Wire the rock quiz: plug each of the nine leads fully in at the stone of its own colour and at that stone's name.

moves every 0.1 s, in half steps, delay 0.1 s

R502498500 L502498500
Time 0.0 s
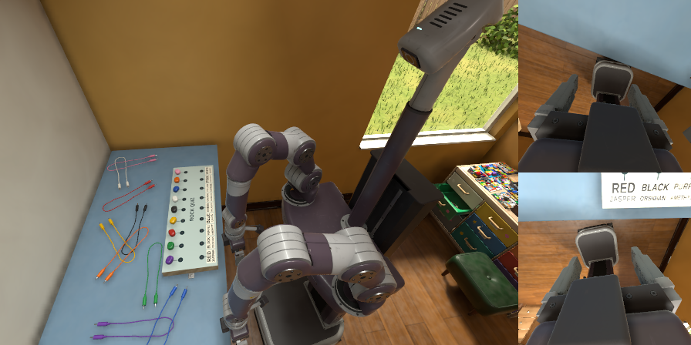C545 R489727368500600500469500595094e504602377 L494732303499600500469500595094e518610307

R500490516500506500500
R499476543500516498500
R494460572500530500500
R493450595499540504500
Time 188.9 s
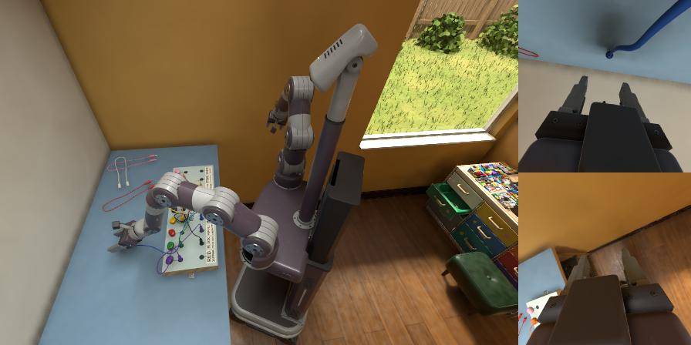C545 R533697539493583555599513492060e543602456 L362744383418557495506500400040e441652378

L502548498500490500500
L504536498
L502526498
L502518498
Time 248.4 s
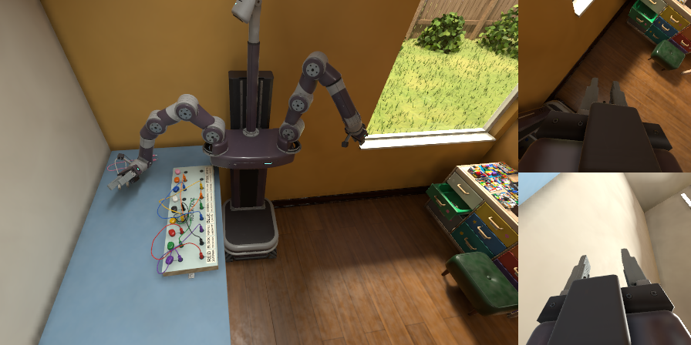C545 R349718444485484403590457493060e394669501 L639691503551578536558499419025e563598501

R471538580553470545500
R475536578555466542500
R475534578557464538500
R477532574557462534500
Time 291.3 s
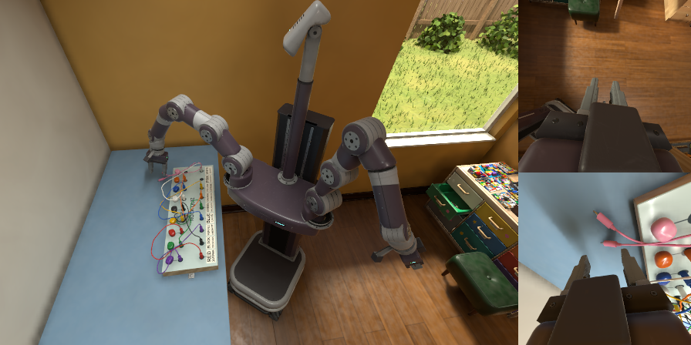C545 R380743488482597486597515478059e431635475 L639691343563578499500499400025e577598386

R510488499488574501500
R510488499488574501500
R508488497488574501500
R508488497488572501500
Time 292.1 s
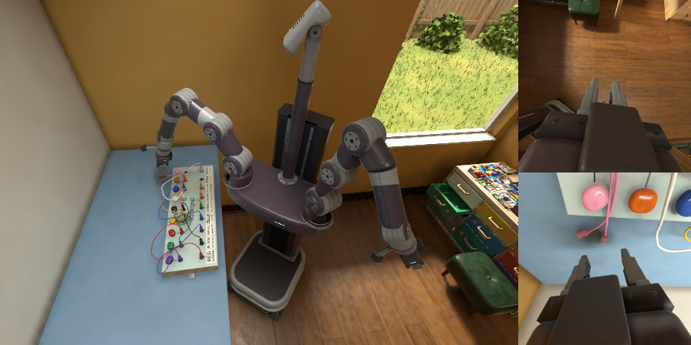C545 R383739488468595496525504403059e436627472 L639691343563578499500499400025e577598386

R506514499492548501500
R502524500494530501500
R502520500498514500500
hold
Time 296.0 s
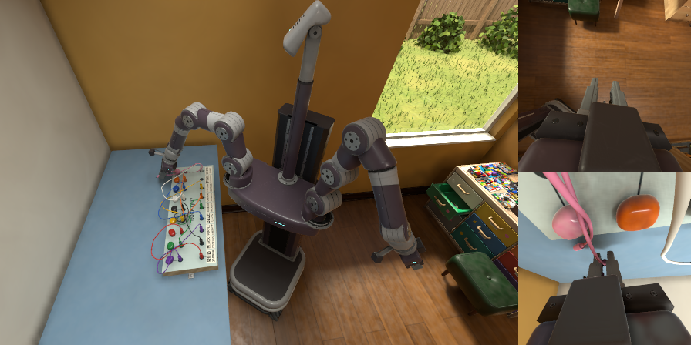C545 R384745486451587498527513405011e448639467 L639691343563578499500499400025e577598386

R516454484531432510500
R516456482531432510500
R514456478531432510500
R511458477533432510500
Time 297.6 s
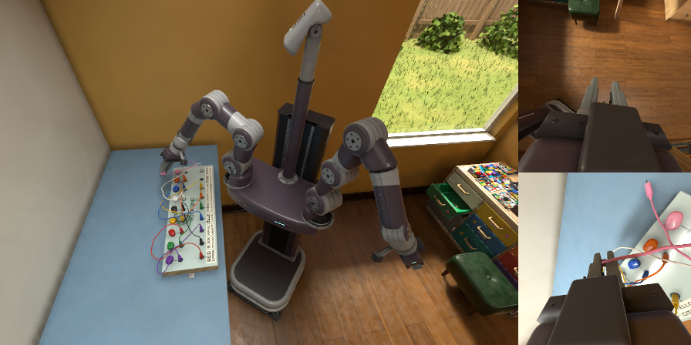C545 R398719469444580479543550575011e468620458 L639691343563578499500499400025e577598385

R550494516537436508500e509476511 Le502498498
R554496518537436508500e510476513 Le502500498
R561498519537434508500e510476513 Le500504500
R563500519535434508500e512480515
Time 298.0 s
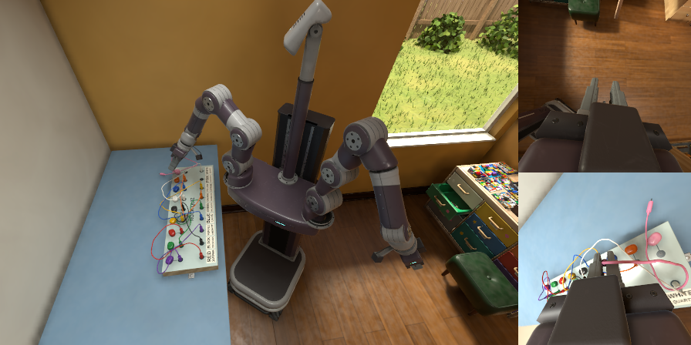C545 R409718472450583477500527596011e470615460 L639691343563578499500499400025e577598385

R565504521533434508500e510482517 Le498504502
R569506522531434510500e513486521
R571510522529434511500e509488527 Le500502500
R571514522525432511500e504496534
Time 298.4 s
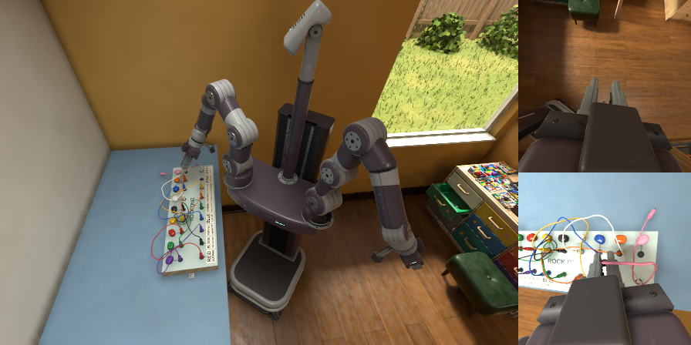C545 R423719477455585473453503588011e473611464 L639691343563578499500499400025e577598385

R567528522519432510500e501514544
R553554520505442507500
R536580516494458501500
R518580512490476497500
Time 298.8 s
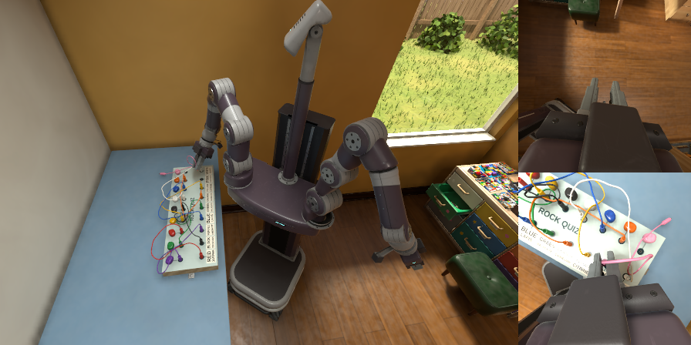C545 R435729481463584460422495562011e471619477 L639691343562578499500499400025e577598386

R505560507491492495500
R502532502496500496500
R502510498
hold
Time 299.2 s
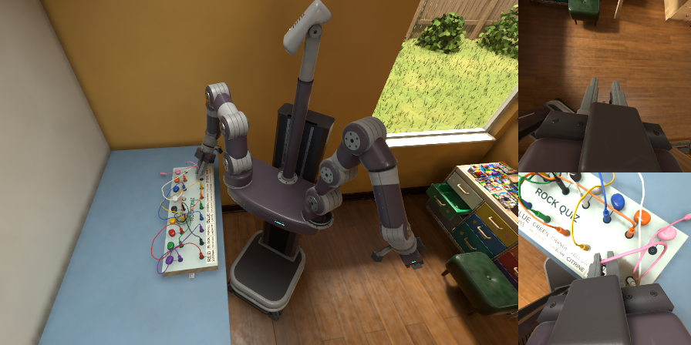C545 R435738482467583455419500559011e467626484 L639691343563578499500499400025e577598386

hold
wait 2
R498500500
hold
R498498500
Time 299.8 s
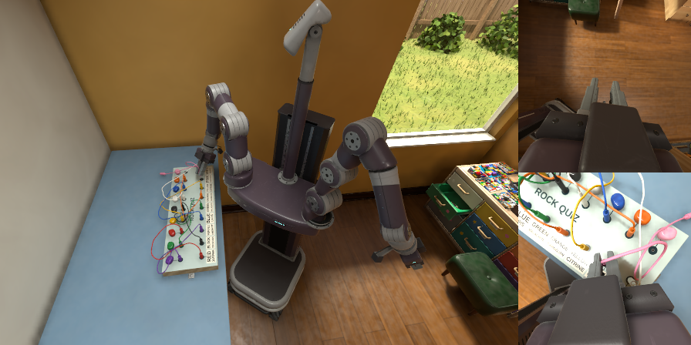C545 R435738482467583455419500559011e467626484 L639691343563578499500499400025e577598386

hold
hold
hold
R500512500
R502522502
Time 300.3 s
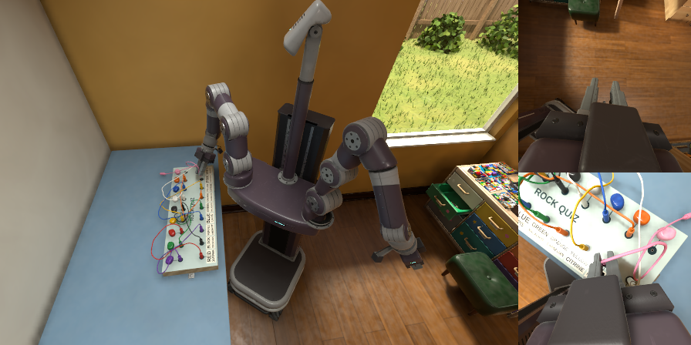C545 R435738482467583455419500559011e467626485 L639691343563578499500499400025e577598386

R500522502
R500514500
R500512498
R500510498
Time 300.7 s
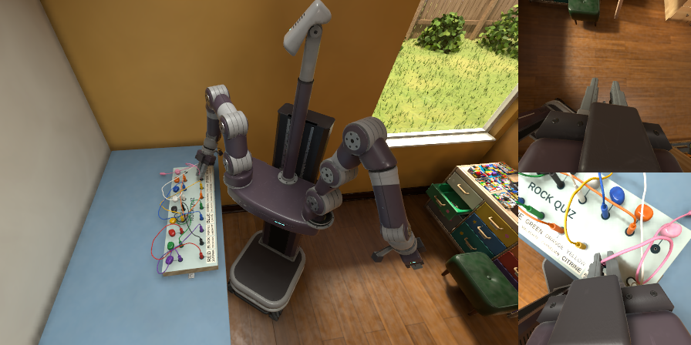C545 R435742482467583455420500559011e466629487 L639691343563578499500499400025e577598386

R500510498
R500512498
hold
hold
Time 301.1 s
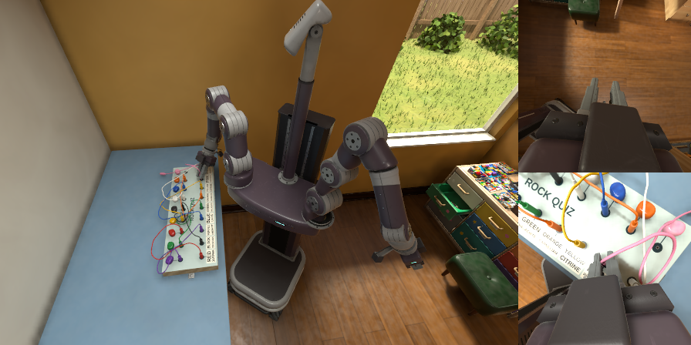C545 R436743483467583455419499559011e466631488 L639691343562578499500499400025e577598386

hold
R498512496
R498520498
R498524498
R498528496500500498500
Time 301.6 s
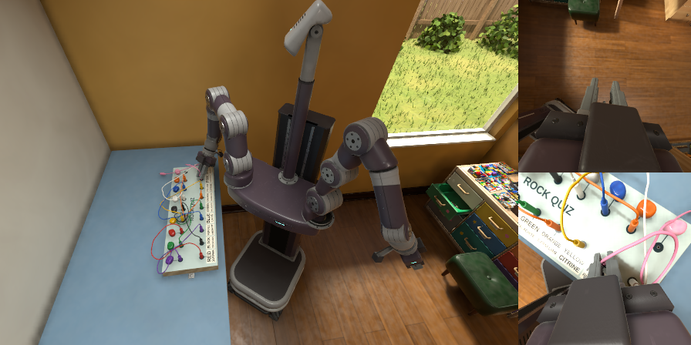C545 R436745483466582455419499559011e466632489 L640691343562578499500499400025e577598385

R498526496
hold
hold
R498524496
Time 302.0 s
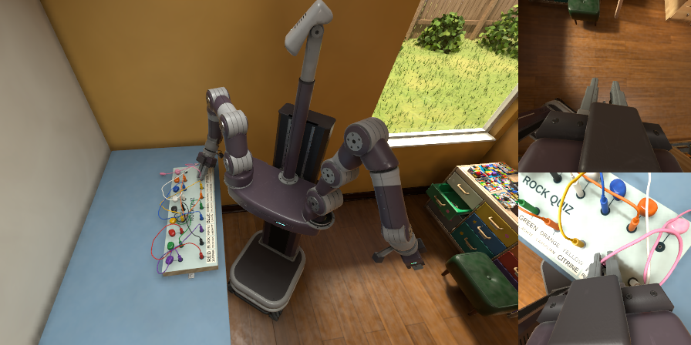C545 R436745483465582454419499559011e465633490 L640691343562578499500499400025e577598385

R498528496
hold
R496502500500500500500
hold
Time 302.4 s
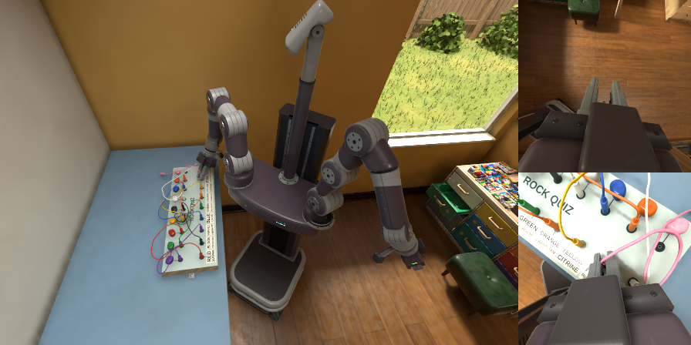C545 R436745483465581454419499559011e466633490 L640691343562578499500499400025e577598386

hold
hold
hold
hold
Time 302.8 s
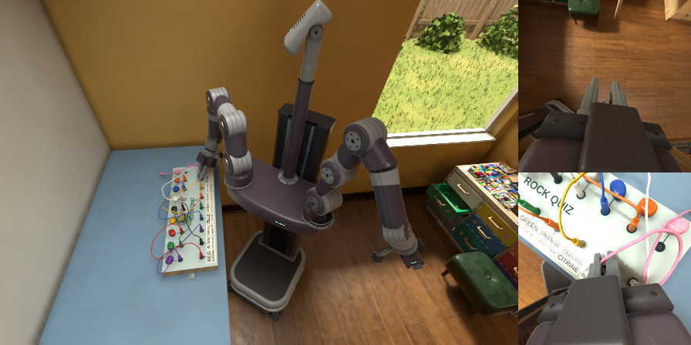C545 R436745483465581454419499559011e466633490 L639691343562578499500499400025e577598386

R496502500502500500510
R496502500502500500509
hold
hold
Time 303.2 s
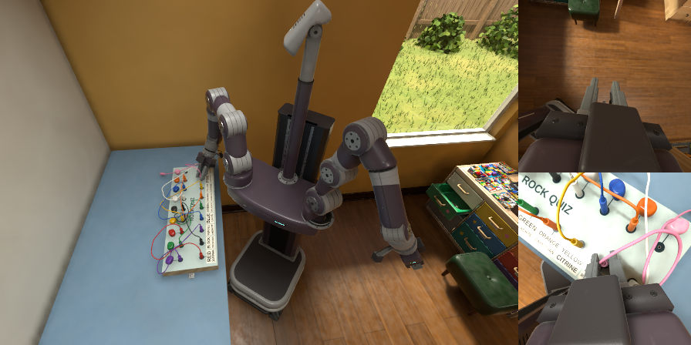C545 R435746483466582454419499559020e466633489 L639691343563578499500499400025e577598386

R500496500
R500484500
R500472498
R500478498
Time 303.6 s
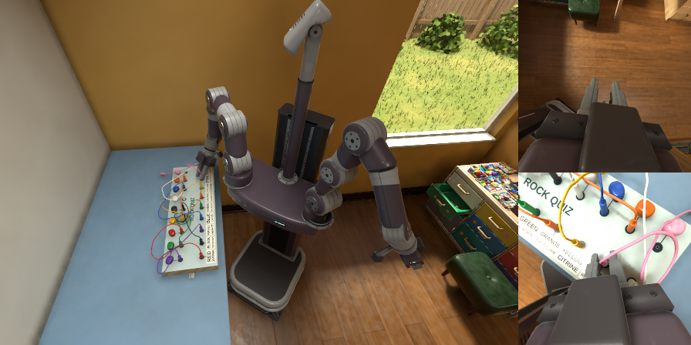C545 R435743483465582454419499559020e466631488 L639691343563578499500499400025e577598386

hold
hold
R500500500500500500480
hold
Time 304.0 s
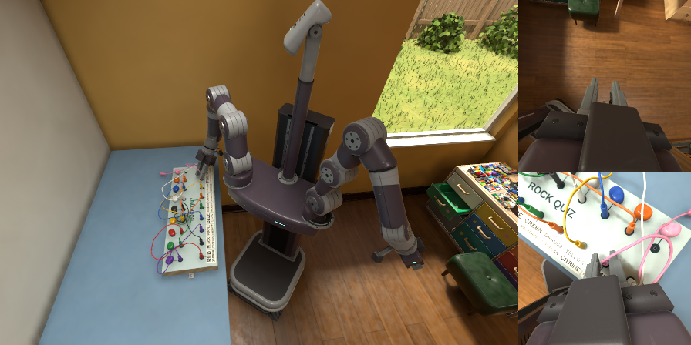C545 R435742483465582454419499559020e467630488 L639691343563578499500499400025e577598386

hold
hold
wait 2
R498504500
R498508500500500500500
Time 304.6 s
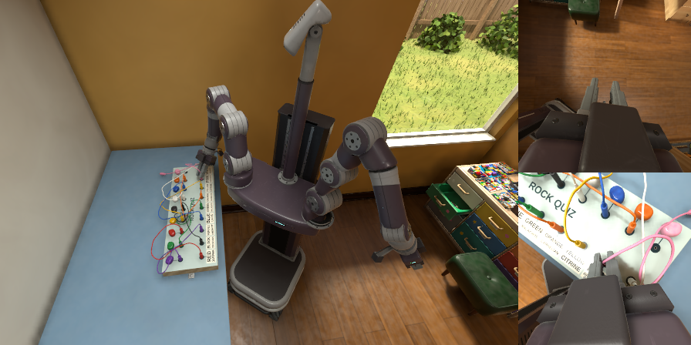C545 R436742483466582454419499559011e466630488 L639691343563578499500499400025e577598386

R498514500
R498522498
R498526498
R496530500
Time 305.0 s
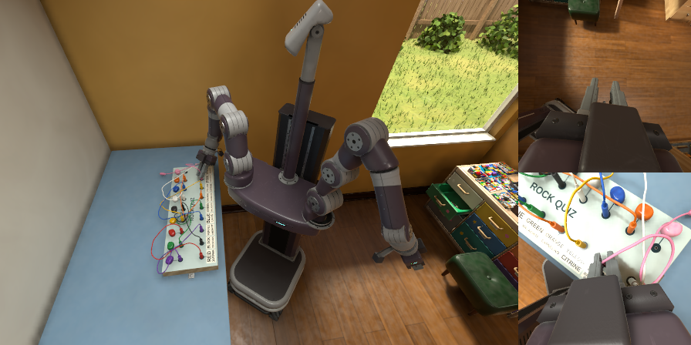C545 R436742483465581453419499559011e466631489 L640691343562578499500499400025e577598385

hold
hold
hold
R496510498
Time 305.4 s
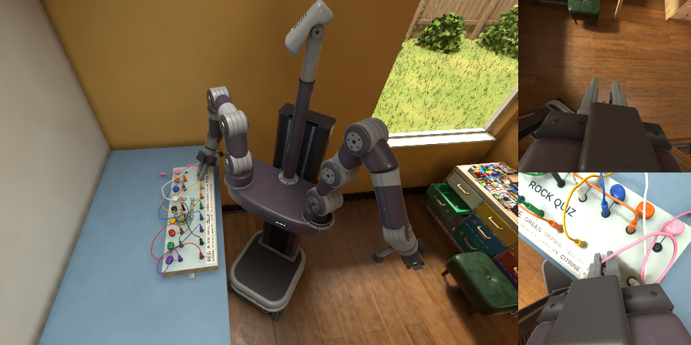C545 R436743483465581453419499559011e466632489 L640691343562578499500499400025e577598386

R496502498504500498514
R496500498
hold
R500498498
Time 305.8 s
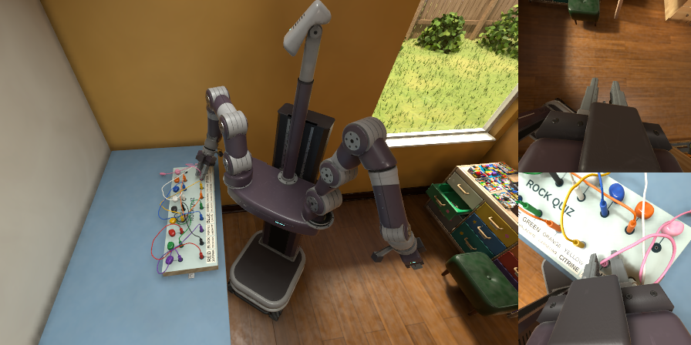C545 R435743483466582454419500559025e466631488 L639691343563578499500499400025e577598386

hold
hold
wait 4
R502500498
hold
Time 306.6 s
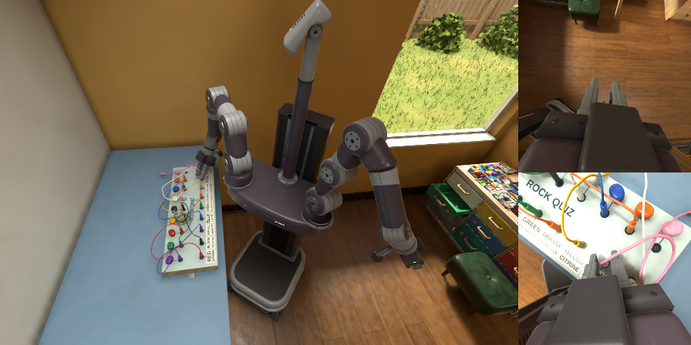C545 R435743483466582454419499559025e466631488 L639691343563578499500499400025e577598386

R500500498
hold
hold
R505472505
R510440513
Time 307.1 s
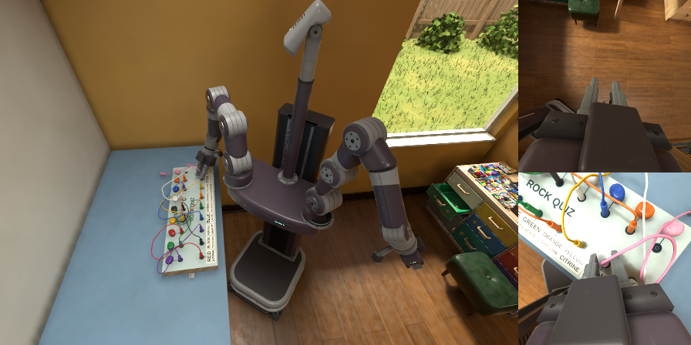C545 R436741483466582454419499559025e467630487 L639691343563578499500499400025e577598386

R506410517508492501500
R494402517520482500505
R464428516534468500500
R436466520546456499515
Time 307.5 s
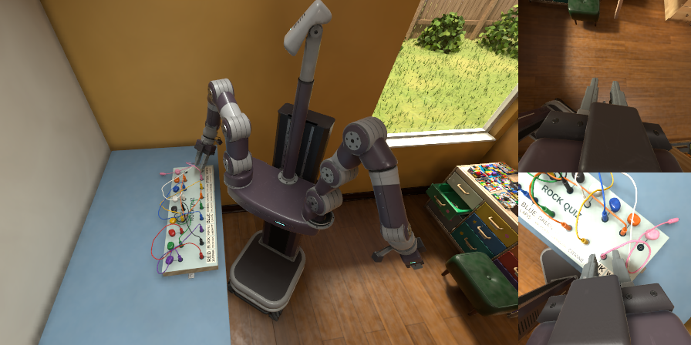C545 R434724487471588462413492548030e470616475 L639691343562578499500499400025e577598386

R416490524552450500500
R408498525555450502514
R408502523555450502500
R408500523555450502500
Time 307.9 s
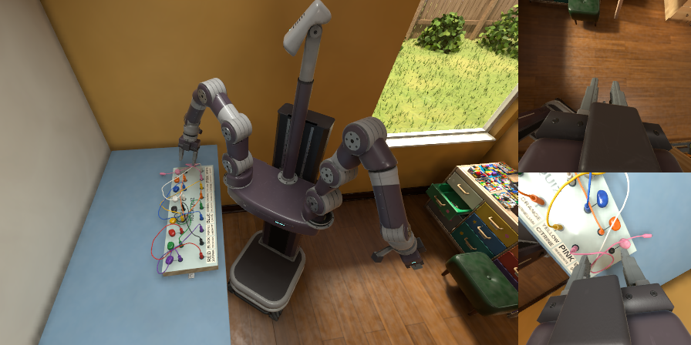C545 R416723492481598490402482508058e461615468 L639691343563578499500499400025e577598386

R410498525553452502500
R414502522551454502500
R424514519545460503500
R433524516538466501503
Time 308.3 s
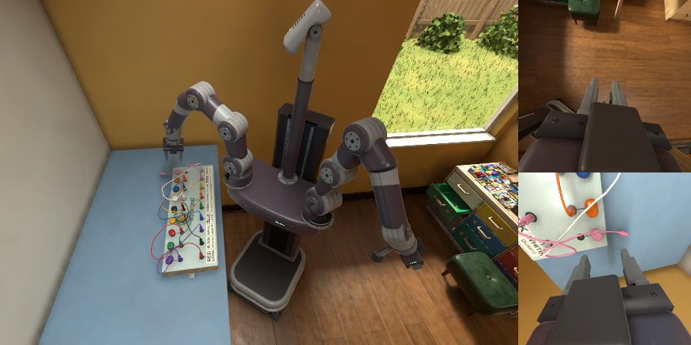C545 R398725497479596518406485470058e452618464 L639691343563578499500499400025e577598386

R441530515534470502500
R447532514532470502500
R453538512532470502500
R459542511532472502500
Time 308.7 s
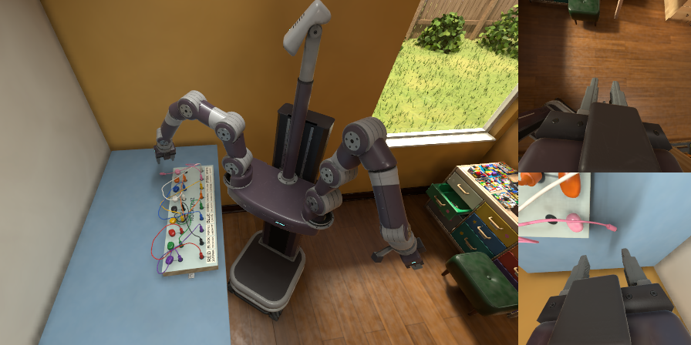C545 R388731499474591533413494450061e446625462 L639691343563578499500499400025e577598386

R473544509522480501500
R489542505512490503500
R498528502
hold
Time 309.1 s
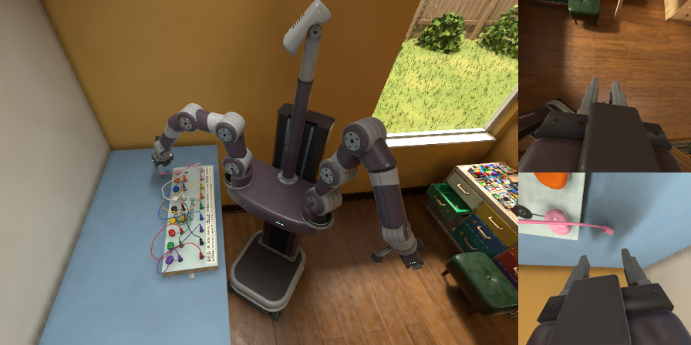C545 R383740501469586542420501440061e444639460 L639691343563578499500499400025e577598386

R502500500500500500500
hold
hold
R498512498500486500467
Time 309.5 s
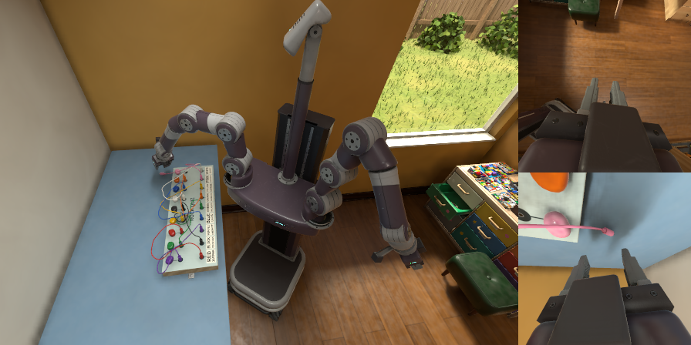C545 R383740501469586542420501440061e444639461 L639691343563578499500499400025e577598386

R493524495500472498500
R491532495498464498500
R493532495498464498500
R496530496498464498500
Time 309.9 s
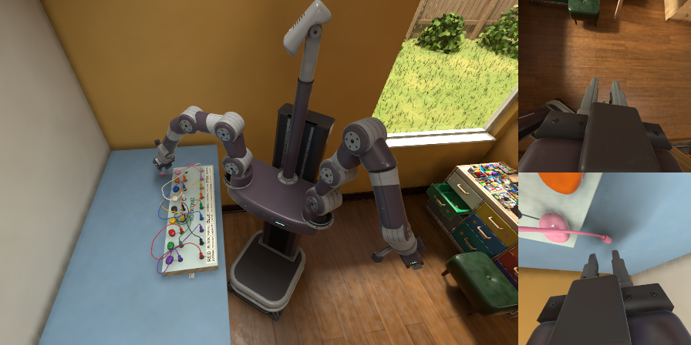C545 R382747500462586533436501423028e443643463 L639691343563578499500499400025e577598386

R498530496498464498500
R497530494498464498500
R497530494498468498500
R500526496500480500500
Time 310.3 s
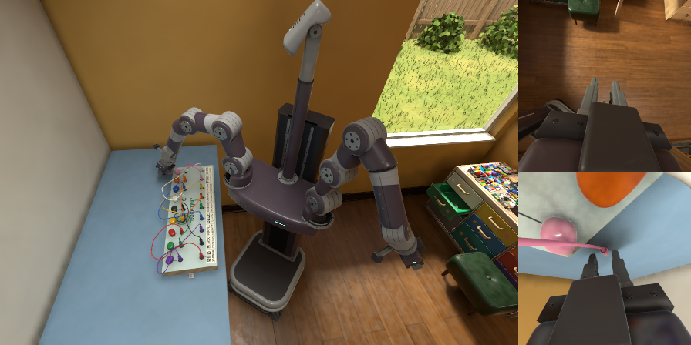C545 R381753499457587523455501411028e443646467 L639691343563578499500499400025e577598386

R500522498500492500500
R500516500
R500512500
R500508500
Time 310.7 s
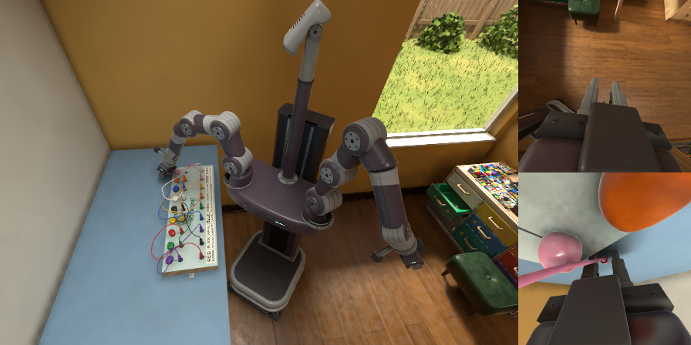C545 R381757499456588520460501408028e442650469 L639691343563578499500499400025e577598386

R502508500
hold
hold
hold
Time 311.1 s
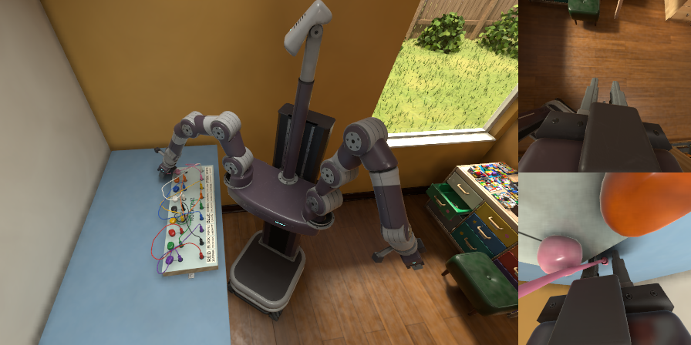C545 R381757499455587520460500408028e442651468 L639691343562578499500499400025e577598386

hold
R502508500500500500472
hold
R500506500
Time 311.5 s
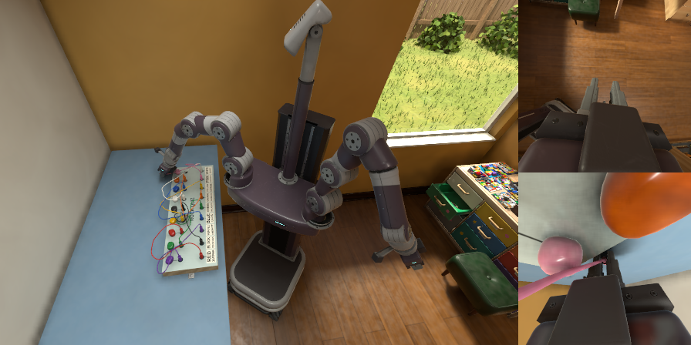C545 R381757499455587520461500408011e443651468 L639691343562578499500499400025e577598386

hold
hold
hold
R502476502496506500500
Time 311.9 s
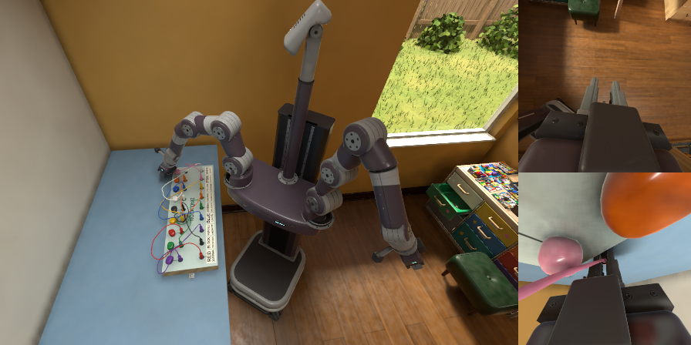C545 R381757499455587519461500408011e443651468 L639691343562578499500499400025e577598386

R509446505490516503500
R518428518475534509500
R533430526461548511500
R540436535453556512500
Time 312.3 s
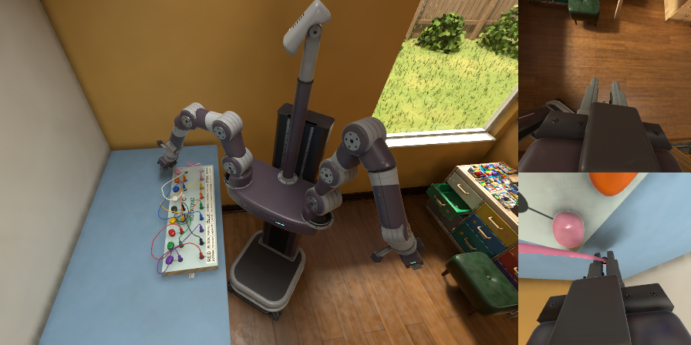C545 R384745502454587515442483420011e444637472 L639691343563578499500499400025e577598386

R543442539453558512500
R543442543453558514500
R545440543454558516500
R551438538453554514500
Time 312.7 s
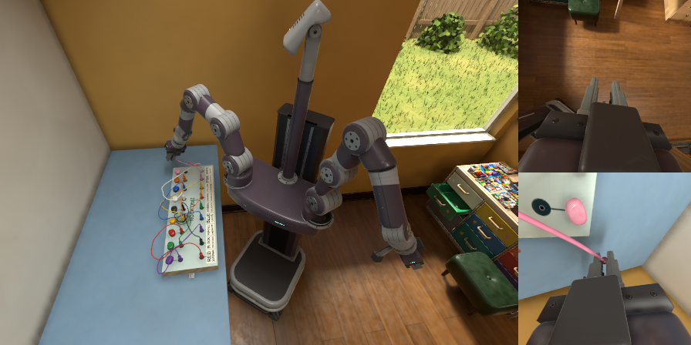C545 R392734510450586506422458454011e447627480 L639691343563578499500499400025e577598386

R556440528451550512500
R552456494446542502500
R546472460443530493500
R539482439442522483500
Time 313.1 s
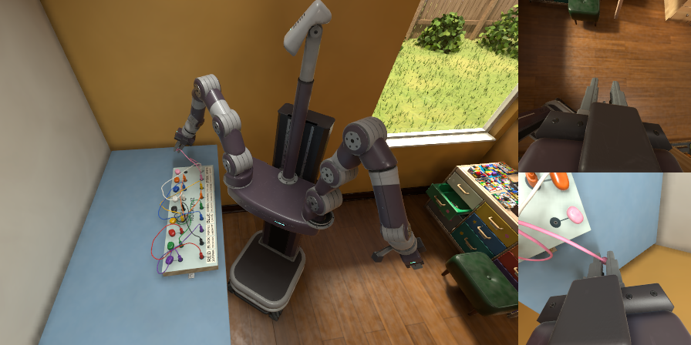C545 R404724511446584490416446503011e458618486 L639691343563578499500499400025e577598386

R537488435443518475500
R535494435443516464500
R531506442447512458500
R521538457453510457500
